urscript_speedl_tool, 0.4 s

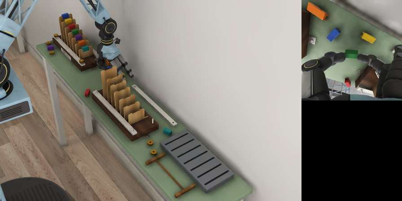R -213 1239 1743, 0 100 0, 84 0 -55, 30, tips 0 -29 158, 30 118 163, 0 25 159, -30 118 162. Base. Camera 1284, 0 63 77, 100 0 0

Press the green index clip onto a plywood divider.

speedl(in_tool([-0.084, 0.089, -0.166, -0.01, 0.00, -0.58]), a=5)
rq_move(231)
set_thumb([0.000, 0.010, -0.004])
set_index([0.000, -0.001, 0.002])
set_middle([0.000, -0.010, -0.002])
set_ring([0.000, -0.007, 0.005])
set_base([0.000, 0.000, 0.000])
